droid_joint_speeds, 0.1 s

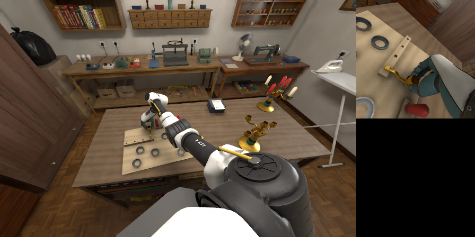R joints 52 9 40 42 -84 -74, 603 -215 57, -5 3 -100, 39 92 1, 19, tips 15 30 126, 21 65 127, 3 62 128, -10 40 66, -21 39 60. Torso joints 442. Base. Head -37 46. Camera 57 -53 696, 55 -42 -72, -61 -79 0

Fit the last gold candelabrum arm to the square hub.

[-0.07, 0.02, 0.36, 0.00, -0.23, 0.19, 0.96, 0.000, 0.000, 0.000, 0.000, 0.000, 0.000, 0.000, 0.000, 0.000, 0.000, 0.000, 0.000, 0.000, 0.000, 0.000, 0.000, 0.000, 0.000, 0.00, 0.00, 0.00]
